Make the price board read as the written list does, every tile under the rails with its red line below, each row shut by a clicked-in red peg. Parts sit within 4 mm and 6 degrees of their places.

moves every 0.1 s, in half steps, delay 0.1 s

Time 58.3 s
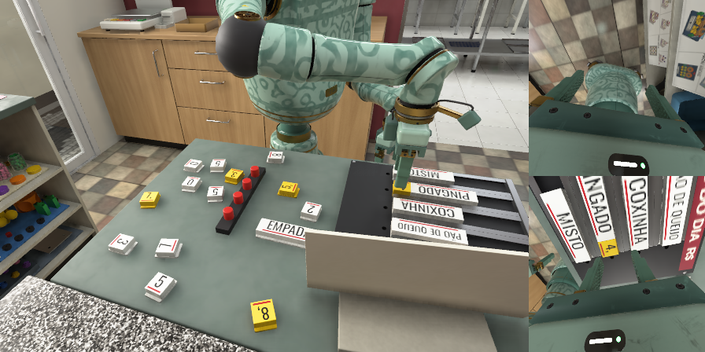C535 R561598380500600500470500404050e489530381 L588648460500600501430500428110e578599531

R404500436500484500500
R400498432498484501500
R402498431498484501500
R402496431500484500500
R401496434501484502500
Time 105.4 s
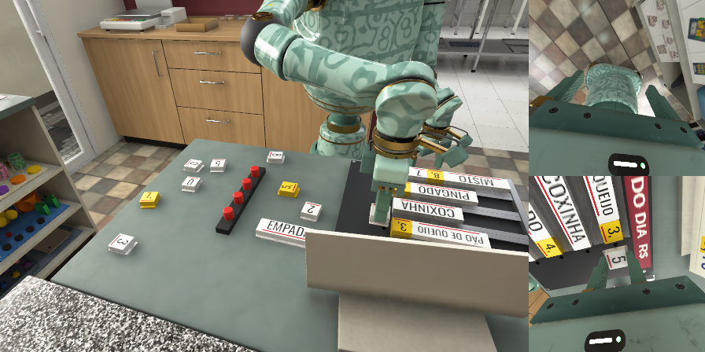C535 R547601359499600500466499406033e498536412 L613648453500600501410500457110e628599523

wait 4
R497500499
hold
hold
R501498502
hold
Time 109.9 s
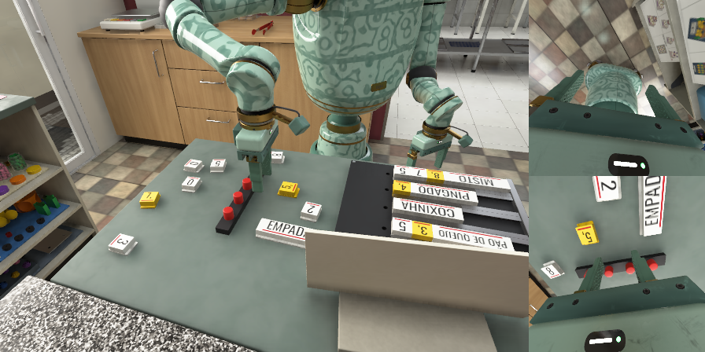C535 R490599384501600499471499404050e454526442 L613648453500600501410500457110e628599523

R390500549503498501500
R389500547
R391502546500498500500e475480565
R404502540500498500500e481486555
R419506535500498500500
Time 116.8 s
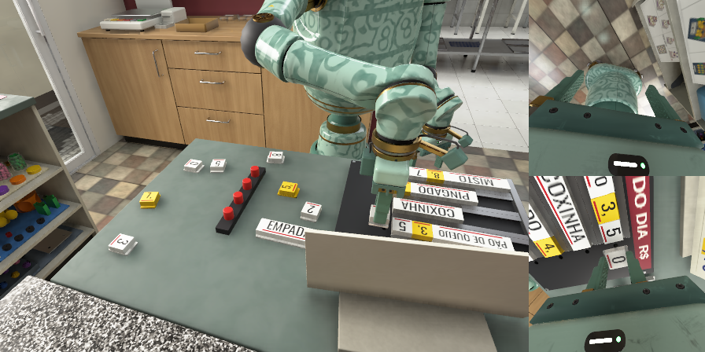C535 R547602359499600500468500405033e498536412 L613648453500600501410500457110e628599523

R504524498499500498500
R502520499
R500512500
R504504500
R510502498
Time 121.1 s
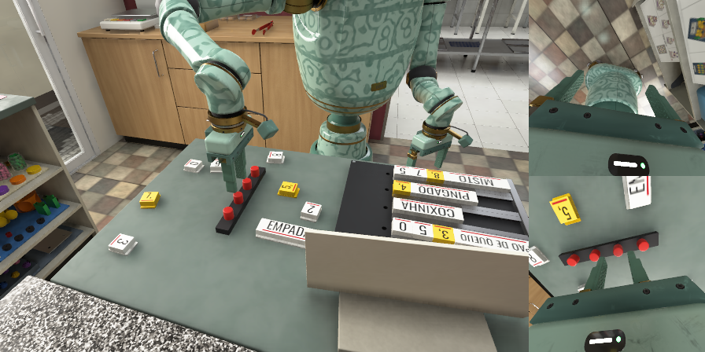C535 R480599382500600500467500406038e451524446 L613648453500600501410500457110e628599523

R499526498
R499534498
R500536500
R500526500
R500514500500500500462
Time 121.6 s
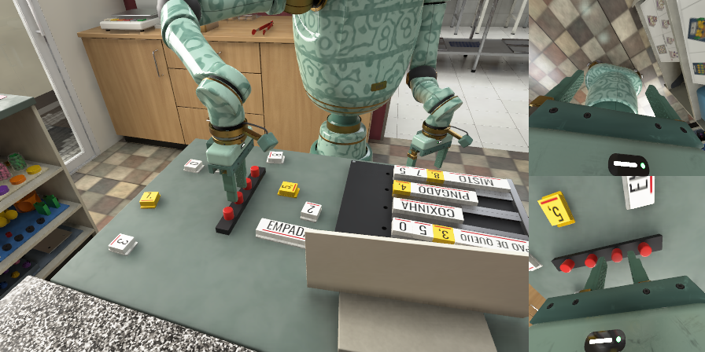C535 R480605381500600500467500406038e453526444 L613648453500600501410500457110e628599523

R500506500
R501504502
hold
hold
hold
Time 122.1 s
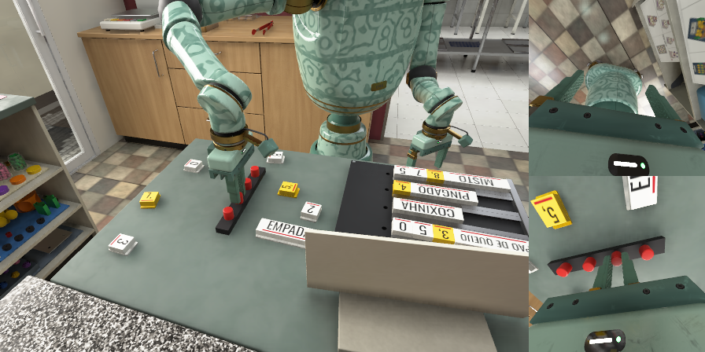C535 R480607381500600500467500406018e453526443 L613648453500600501410500457110e628599523

hold
R500484500
R503464501
R512450497
R525452493
R553466482
R576480474
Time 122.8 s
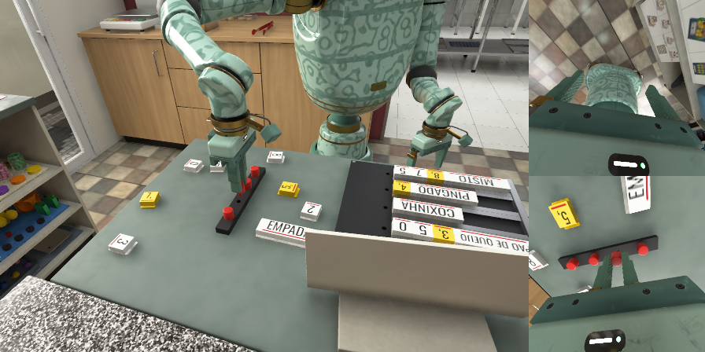C535 R483599381500600500467500406018e453525444 L613648453500600501410500457110e628599523

R598490468
R608496466
R611500464e563516436
R613498463
R613496463
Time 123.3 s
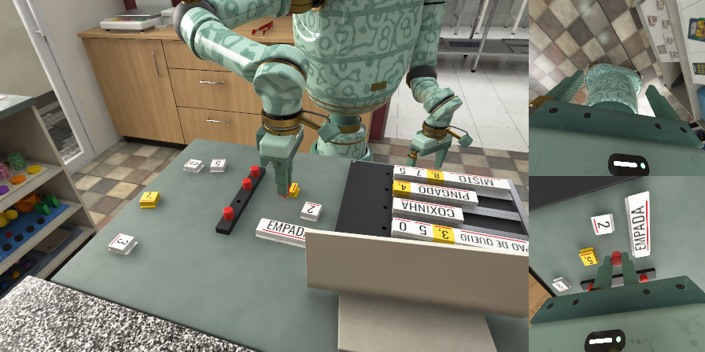C535 R507596372500600501467501406018e465530430 L613648453500600501410500457110e628599523

R611498464
R611500464
R609498465
R596498469
R579500475
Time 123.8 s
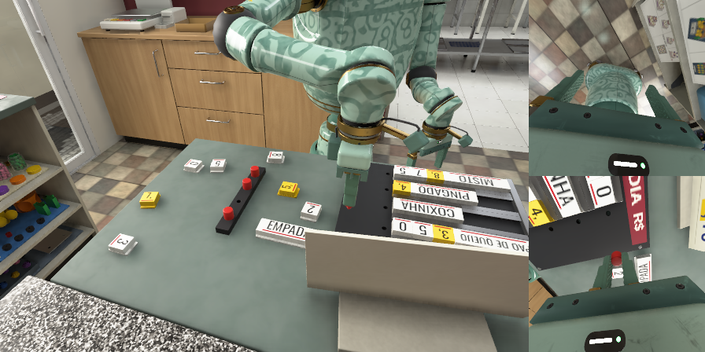C535 R537596362500600501467501406018e488534415 L613648453500600501410500457110e628599523

R552506483
R531514490
R514526496
R504530498
R500520500
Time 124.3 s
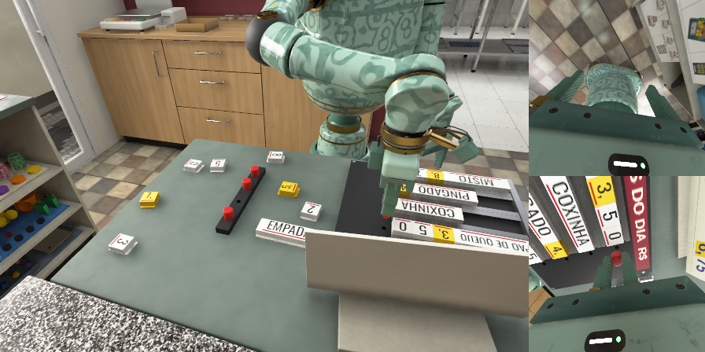C535 R549599358500600500467500406018e501536411 L613648453500600501410500457110e628599523

hold
hold
hold
R500506500
R501510502499502498500
R501512502
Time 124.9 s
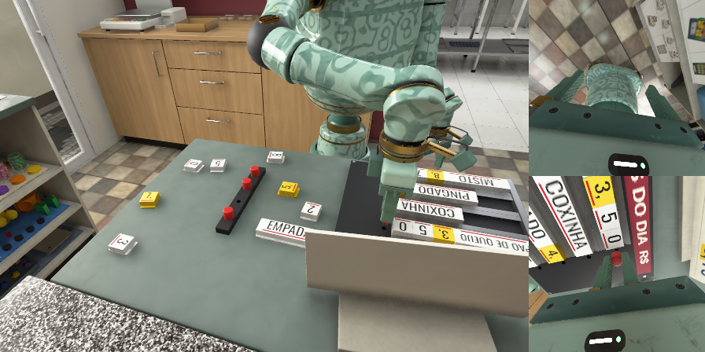C535 R549602358500600500467500406018e501537411 L613648453500600501410500457110e628599523

R498508501
R500508500
R500508500
R501508502
R501508502
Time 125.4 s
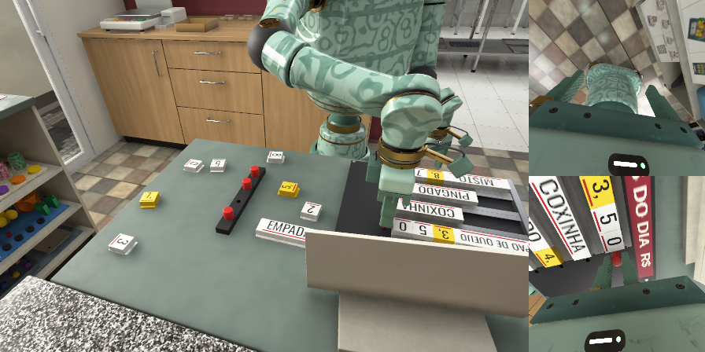C535 R549605358500600500466500406018e501539411 L613648453500600501410500457110e628599523

hold
hold
hold
R500510500
R500518500
R500520500
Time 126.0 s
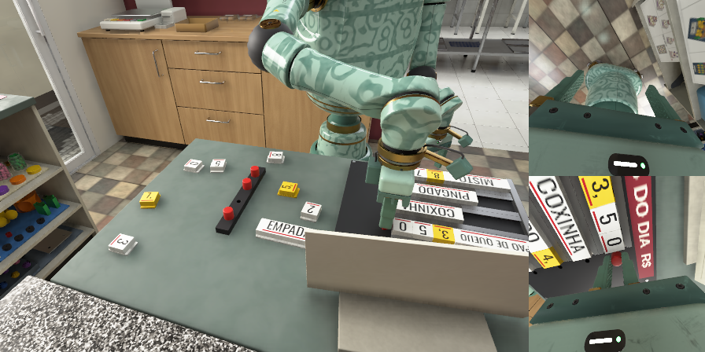C535 R549606358500600500466500406018e502539411 L613648453500600501410500457110e628599523

R500522500
hold
R501514502
hold
hold
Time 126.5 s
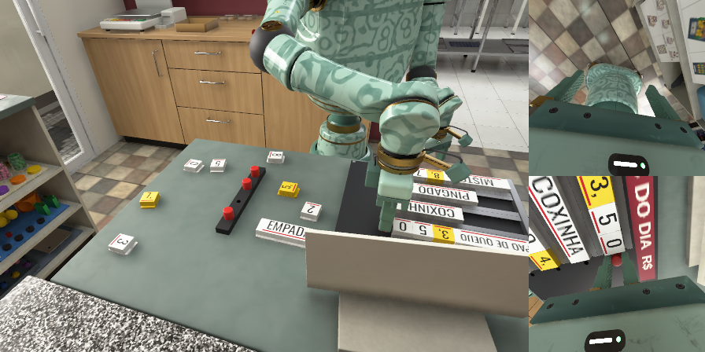C535 R550607358500600500466500406018e502540411 L613648453500600500410500457110e628599523

R498506501
R498498501
hold
hold
hold
R500498500500500500520
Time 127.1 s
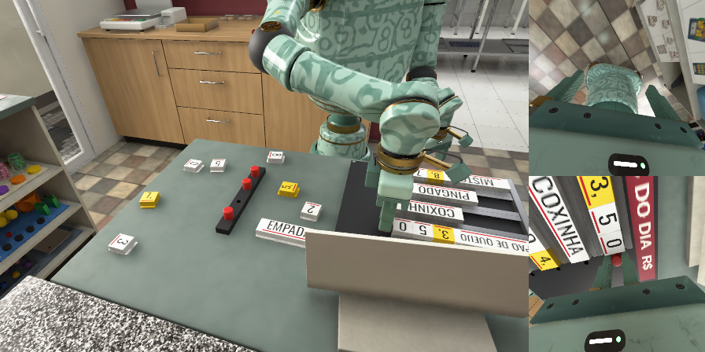C535 R549607358501600500466500406018e502540411 L613648453500600501410500457110e628599523

hold
hold
R501498502
hold
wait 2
R498480501
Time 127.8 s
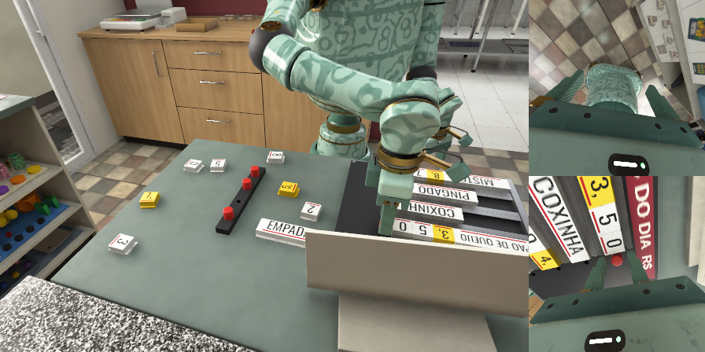C535 R550607358501600500466500406038e502540411 L613648453500600501410500457110e628599523

R496462502500502500500
R486454504499510498500
R471462509500520500512
R443478515500538500500
R419492520500554500500
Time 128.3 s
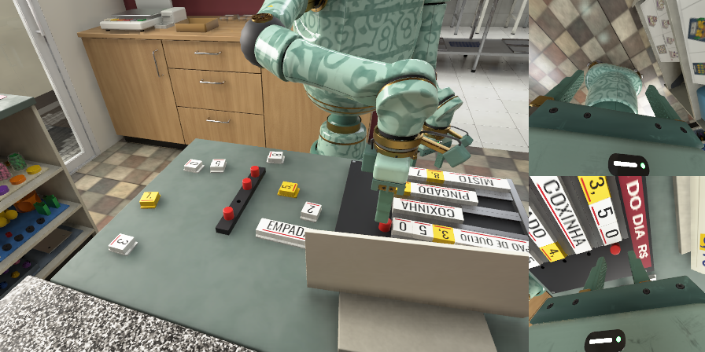C535 R547599359501600499459500409050e497536412 L613648453500600501410500457110e628599523

R398500527502566499500
R390500529502574499500
R386500531502578499500e415476546
R386500531502576499500
R386500531502576499500
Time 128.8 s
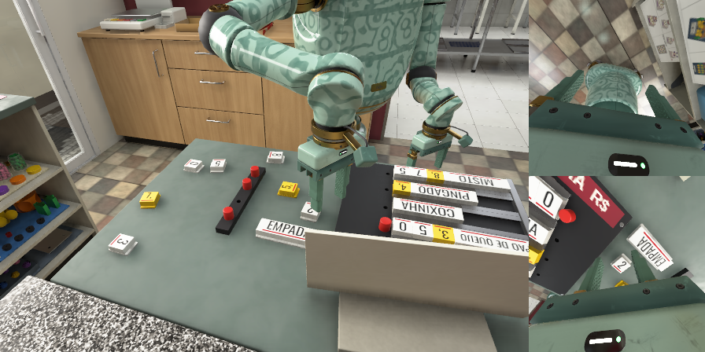C535 R521599365500600499415500447050e475532421 L613648453500600501410500457110e628599523

R386502531502576499500
R386502529502578499500
R386500529502576499500
R386498531502576499500
R386500531502576499500
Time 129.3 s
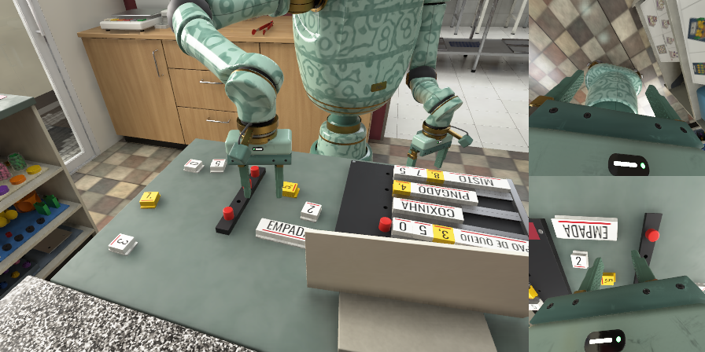C535 R491599373500600499401501515050e458527436 L613648453500600501410500457110e628599523

R386500531500576500500
R387500528500576500500
R387500528502576499500
R388500530502576499500
R388500530500576500500
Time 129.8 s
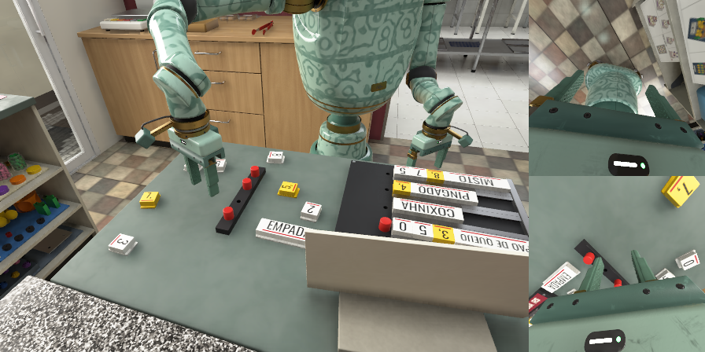C535 R461599381501600500434501576050e449523449 L613648453500600501410500457110e628599523

R388500530501574502500
R402502526500566500500
R419506520500554500500
R443508515500538500500
R465506510501524502500
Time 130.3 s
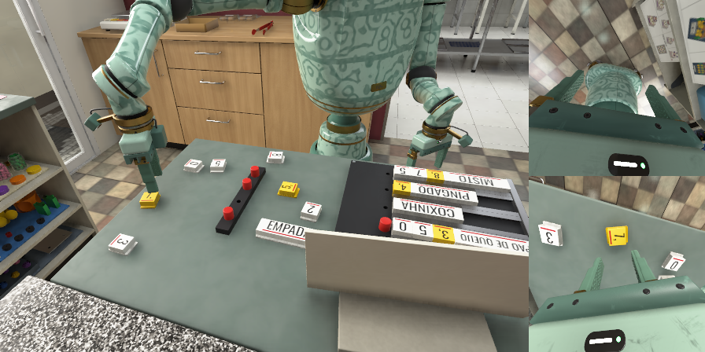C535 R435600388501600500491500600050e447521455 L613648453500600501410500457110e628599523

R485504505
hold
hold
hold
hold
hold
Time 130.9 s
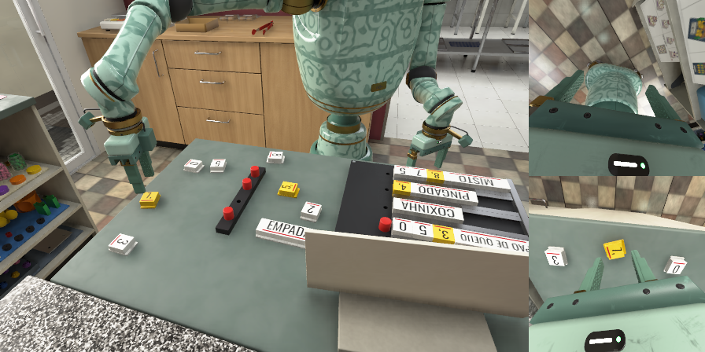C535 R430601389500600500502500600050e447521455 L613648453500600501410500457110e628599523

R503498501
hold
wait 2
R499514498
R497530495499502498500
R499540494
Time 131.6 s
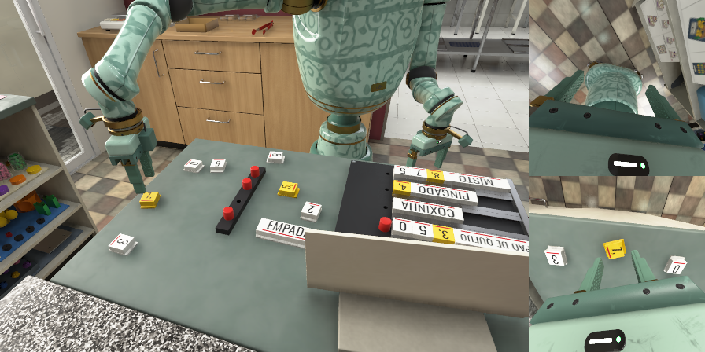C535 R430602389500600500502500600050e447521455 L613648453500600501410500457110e628599523

R500540496
R500530500
R500518500500500500460
R501508502500500500460
R501504502500500500465
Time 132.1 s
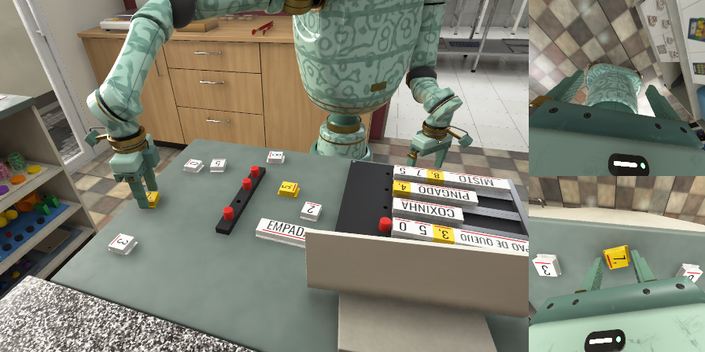C535 R430610388501600500503500600035e449524451 L613648453500600501410500457110e628599523

hold
hold
R500484500
R503464501500498500500
R513452500500490500500
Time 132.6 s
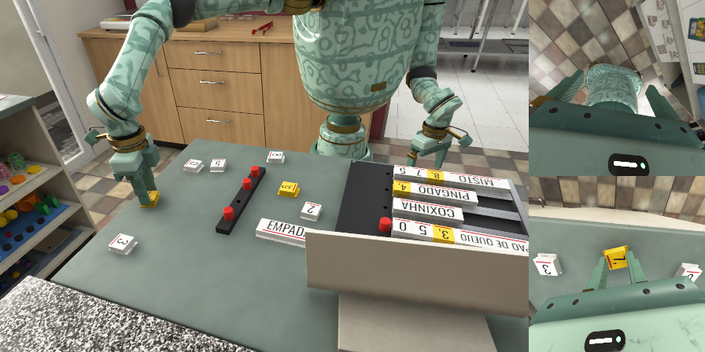C535 R430608388501600500502500600033e449524451 L613648453500600501410500457110e628599523

R530450497500480500500
R557460494500462500500
R582470491500446500500
R602484488500434500500
R613492487500426500500
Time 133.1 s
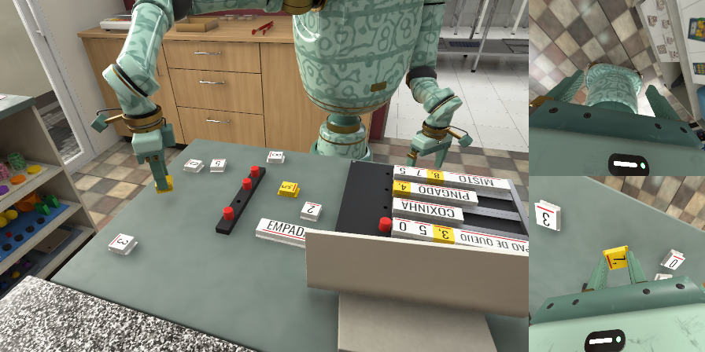C535 R444598386500600500470500596033e447520455 L613648453500600501410500457110e628599523

R616498488500424500500
R617498486500424500500
R615500486500424500500
R617498486500422500500
R616498488500424500500
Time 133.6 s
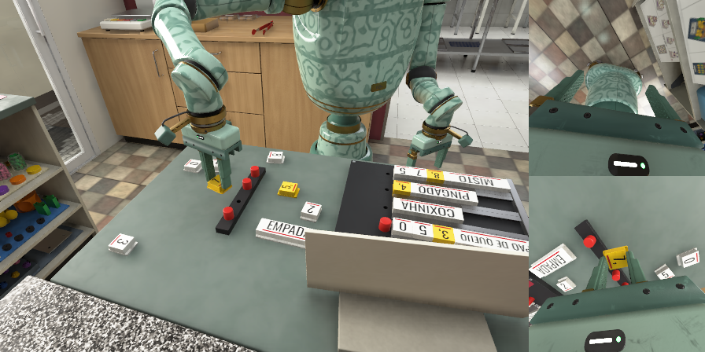C535 R474598382500600500416500554033e449523449 L613648453500600501410500457110e628599523

R618498487500424500500e531514448
R618500487500424500500
R614496485499424498500
R616500488500424500500
R615498486500424500500
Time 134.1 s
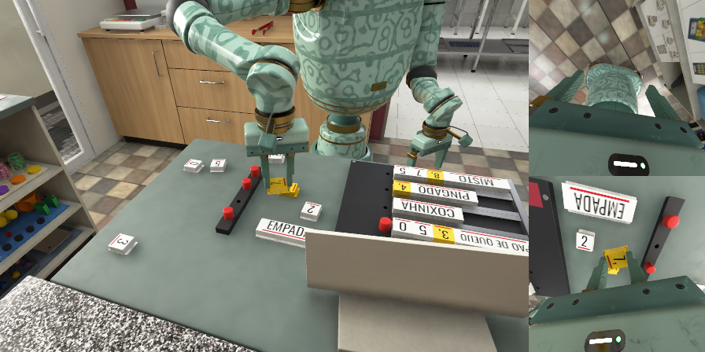C535 R504598379500600500401500487033e459527436 L613648453500600501410500457110e628599523

R617498486500424500500
R617498486499424498500
R616498488497424499500
R611498488498426501500
R601502489498434501500e578510459
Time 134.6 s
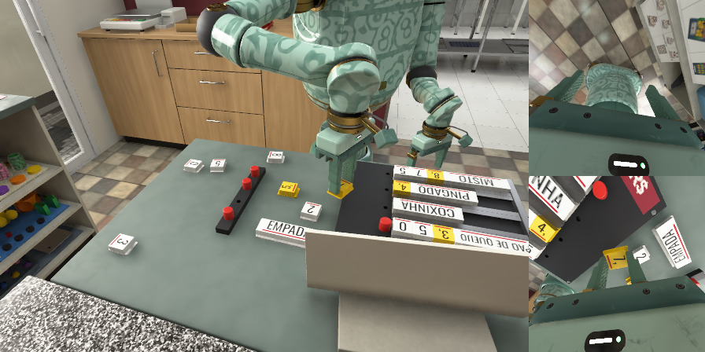C535 R535598375500600501433501426033e476532421 L613648453500600501410500457110e628599523

R584508492498444501500
R557512495497462499500
R534512497499476498500
R516506497
R506502499500498500500
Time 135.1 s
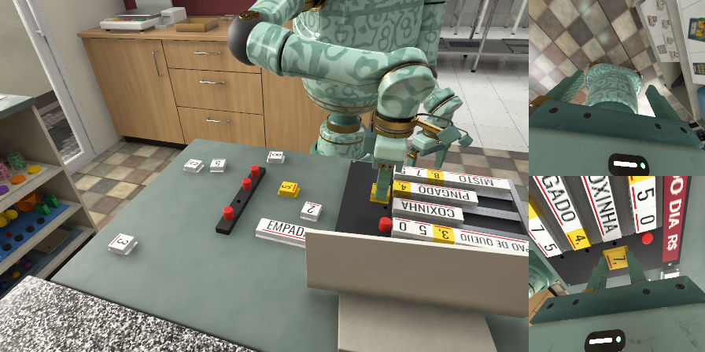C535 R551600373500600500466500406033e492535414 L613648453500600501410500457110e629599523

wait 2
R498498501500500500500
hold
R500504500
R503514501
R503522501501498502500
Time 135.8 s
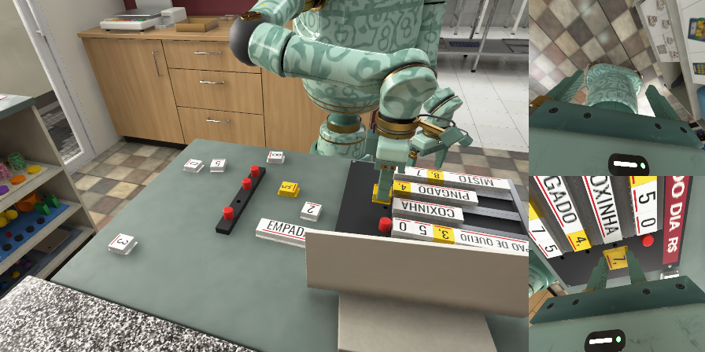C535 R552601373500600500466500406033e493536413 L613648453500600501410500457110e629599523

R503528501
R503526501
R500518500
R502508499
R510502498
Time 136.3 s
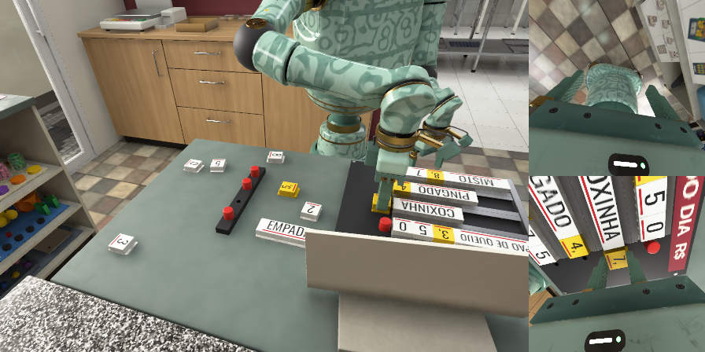C535 R552607373499600501467500406033e494539413 L613648453500600501410500457110e629599523

R522500494
R534500488
R538500487
R533500489
R520500495
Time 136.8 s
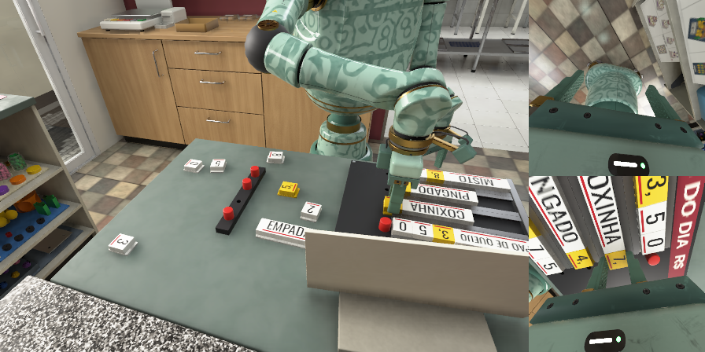C535 R558607371499600501467501406033e501540412 L613648453500600501410500457110e629599523

R508500498
R502498499500500500517
hold
hold
hold
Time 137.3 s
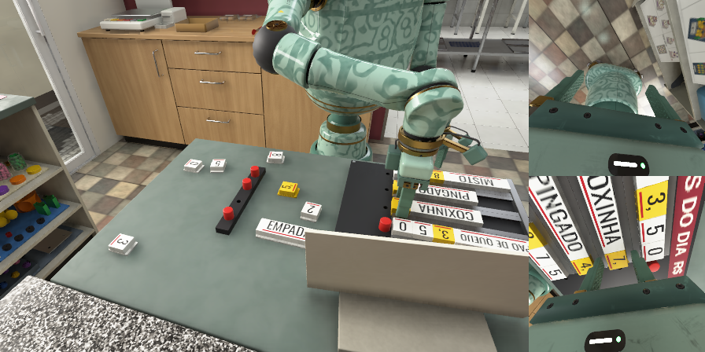C535 R561607370499600501467501406050e504540411 L613648453500600501410500457110e629599523

hold
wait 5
R498480501
R496462502
R489456501
R475462503
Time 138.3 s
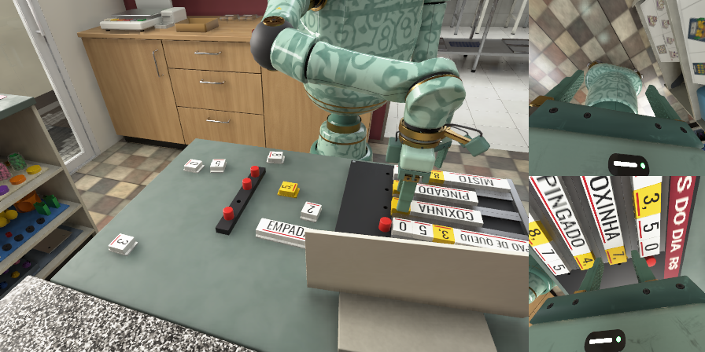C535 R560602370499600501467500406050e503538411 L613648453500600501410500457110e629599523

R452476505500502500500
R430492506500504500500
R409500507500506500500
R396500509500506500500
R391500508500506500500
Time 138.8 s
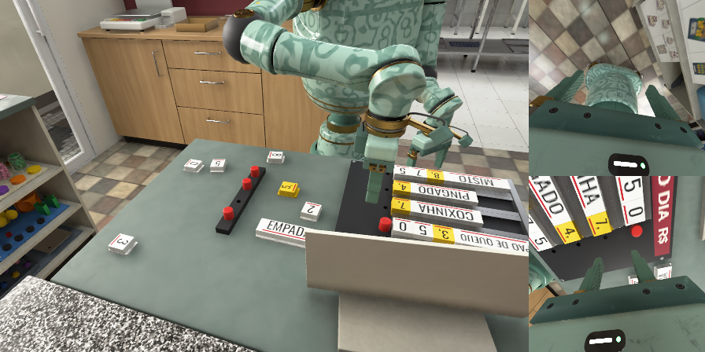C535 R543598371499600500464500407050e490535414 L613648453500600501410500457110e629599523

R396500509500504500500
R411502508500504500500
R426506508500504500500
R449508504
R469506504
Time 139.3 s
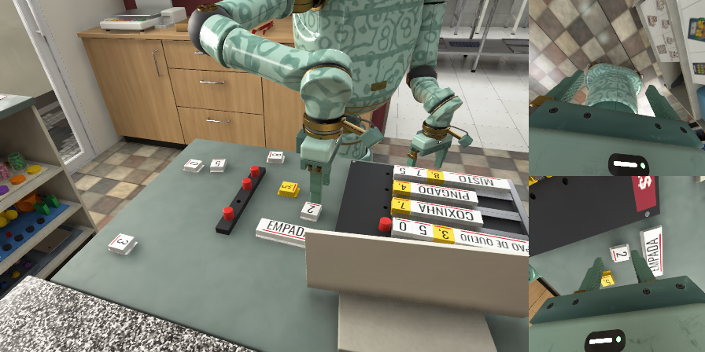C535 R520599373500600500460500408050e472533424 L613648453500600501410500457110e629599523

R486504502
hold
hold
hold
R503514501500502500500
R503530501
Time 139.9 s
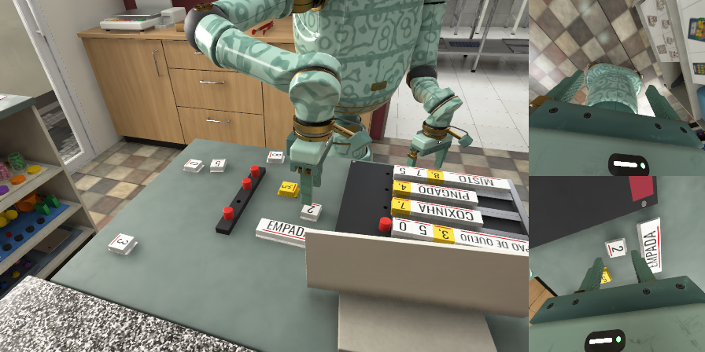C535 R517600373500600500460500408050e469533426 L613648453500600501410500457110e629599523

R503542501502502499500
R503544501
R503534501
R500520500497500499460
R500508500499500498460
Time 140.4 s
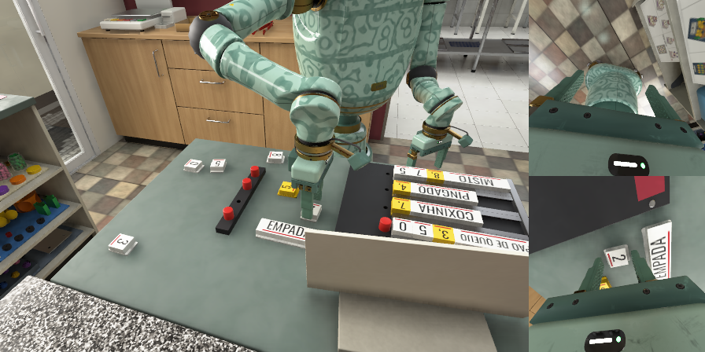C535 R518610373500600501459501409050e471536425 L613648453500600501410500457110e629599523

R498504501500500500467
hold
hold
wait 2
R499484503
R501466502
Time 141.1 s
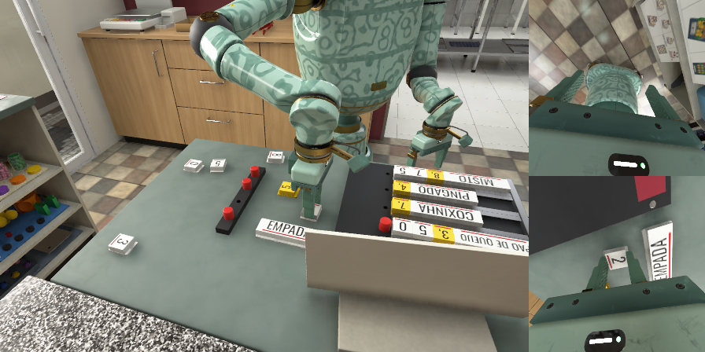C535 R518610373500600500459500409033e471536425 L613648453500600501410500457110e629599523

R512452501
R527450501500498500500
R551458501500496500500e525486477
R574470499500494500500
R595484500500494500500
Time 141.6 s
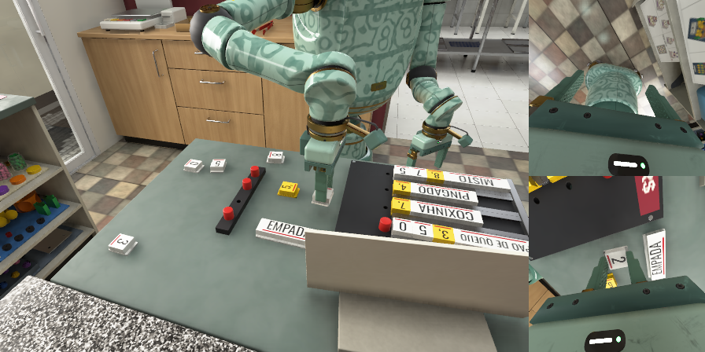C535 R526599373500600500460500408033e473533423 L613648453500600501410500457110e628599523

R604494500500494500500
R595504500500494500500
R580508501499494498500
R555512501499496498500
R531510501
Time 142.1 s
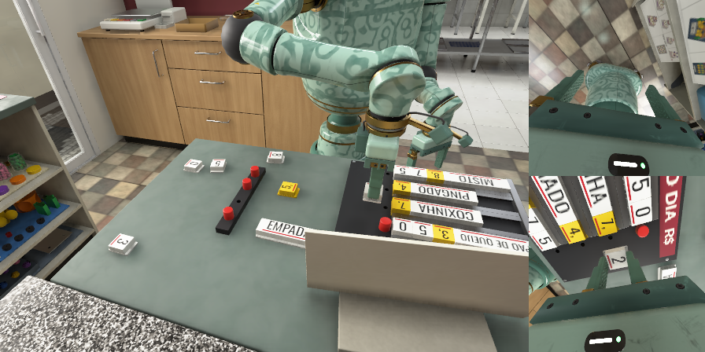C535 R549599373500600500465501406033e489535414 L613648453500600501410500457110e628599523

R513506500
R505502502
hold
hold
R500508500500498500500
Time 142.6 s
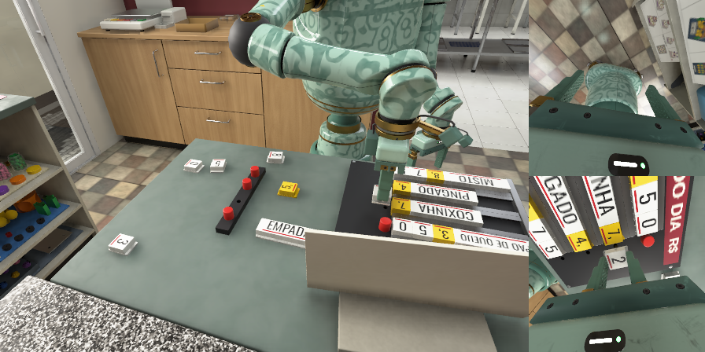C535 R552601373501600500466500406033e492536413 L613648453500600501410500457110e628599523

R502518499
R504524498501498502500
R504526500
R503520501
R501512502
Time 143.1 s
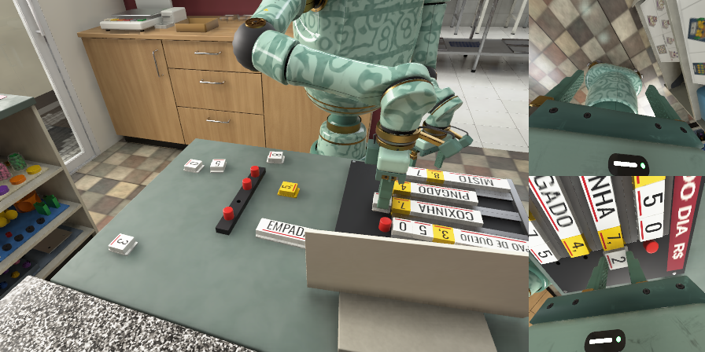C535 R553606373500600501467501406033e494538413 L613648453500600501410500457110e628599523

R505504497
R514502496
R529502491
R539502489
R537502489
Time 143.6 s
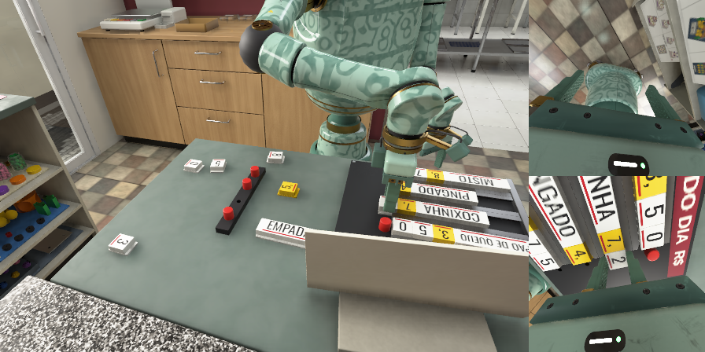C535 R557607371500600501467501406033e497539412 L613648453500600501410500457110e628599523

R527502492
R514502496
R505502497500500500517
hold
hold
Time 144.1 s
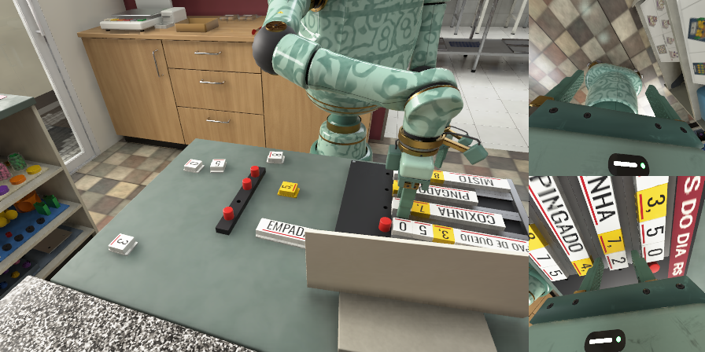C535 R562607369500600501467501406050e504540411 L613648453500600501410500457110e628599523

hold
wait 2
R498478501
R496460502
R486454509499498498500
R470464516
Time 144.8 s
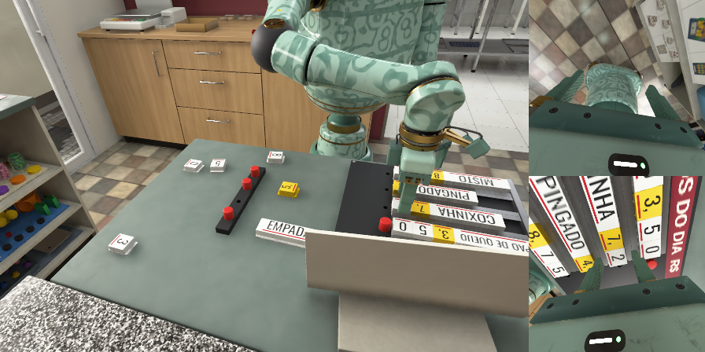C535 R561603369500600500467500406050e503538411 L613648453500600501410500457110e628599523

R443478529502496499500
R416492543503494501500
R396500552501492502500
R387500557500492500500
R385502560500492500500
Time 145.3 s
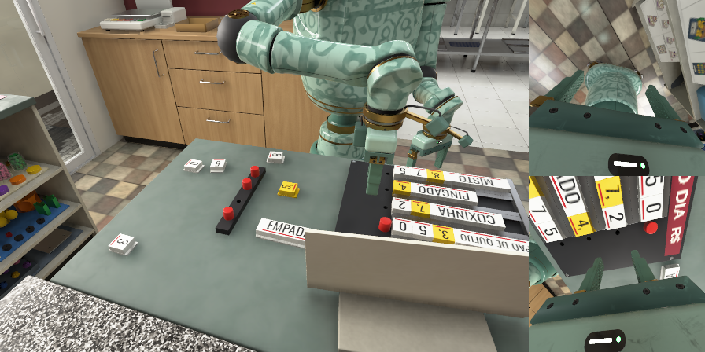C535 R545598378500600500471500404050e484535417 L613648453500600501410500457110e628599523

R385500560503492501500
R385500560503492501500
R384500558501490502500
R382502559501490502500
R385500560503492501500
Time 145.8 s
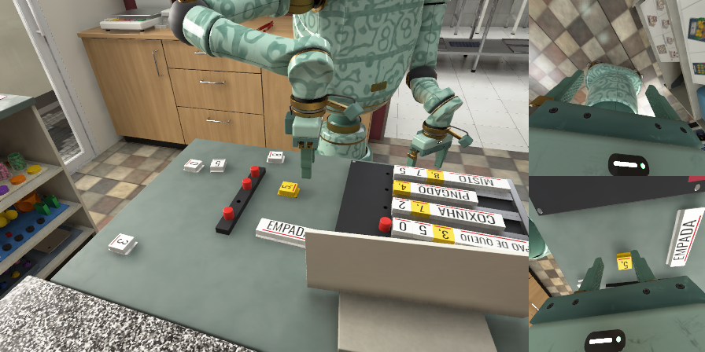C535 R515598393500600500478500402050e458529437 L613648453500600501410500457110e628599523

R383500561503492501500
R385500560500492500500
R386500557500492500500e462460604
R387500557501492502500e473468599
R400502551501492502500e482474585
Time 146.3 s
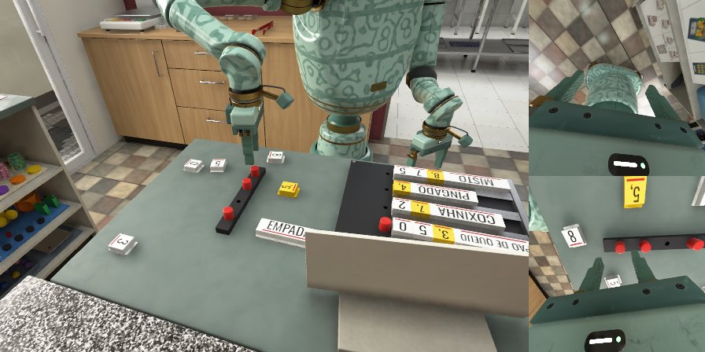C535 R484598409500600500486500401050e444517463 L613648453500600501410500457110e628599523

R415506544503494501500e490480569
R439508530500496500500
R463508519500498500500
R485504509
hold
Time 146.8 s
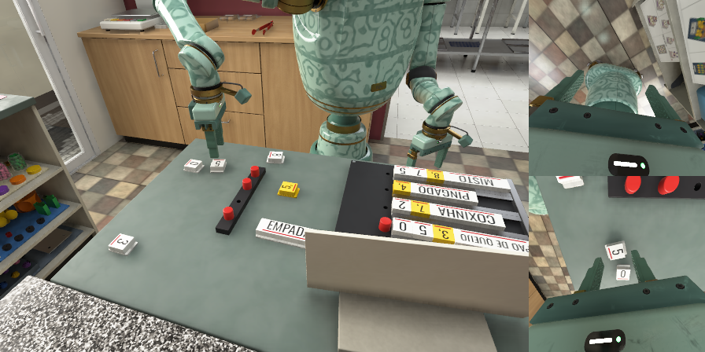C535 R465600419500600500491500400050e441512479 L613648453500600501410500457110e628599523

hold
hold
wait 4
R503514501
R503530501
R501542502
